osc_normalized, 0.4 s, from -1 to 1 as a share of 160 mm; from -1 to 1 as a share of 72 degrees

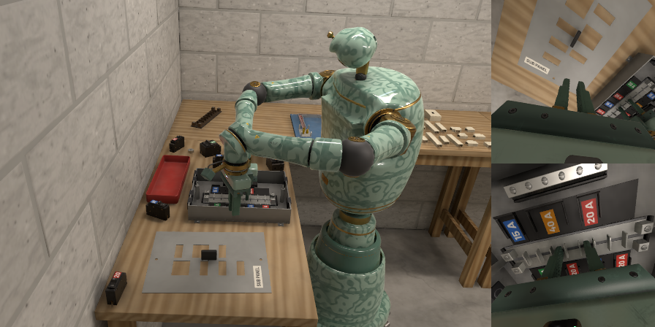R 486 44 881, 0 0 -100, -98 21 0, 39. L 561 307 1013, 1 1 -100, 15 -99 -1, 15. Base. Camera 759 1235 1661, -21 -86 -47, -98 21 4

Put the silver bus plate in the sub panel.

[0.000, -0.023, 0.285, -0.001, 0.001, -0.019, 0.29, 0.000, 0.000, 0.000, 0.000, 0.000, 0.000, 0.73, 0.000, 0.000, 0.000]
